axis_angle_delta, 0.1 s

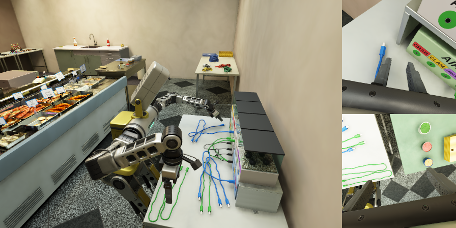R 350 -460 362, 0 0 -100, 0 -100 0, 110. L 514 581 110, 58 33 -75, 50 -87 1, 32. Base. Camera 475 -956 911, -22 87 -45, 97 24 -2

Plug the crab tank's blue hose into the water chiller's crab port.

right position: 0.0 0.0 0.0
left position: -0.1 3.9 -2.8; rotation: 0.14 -0.04 0.99 3.5
base: 0.0 0.0 0.0
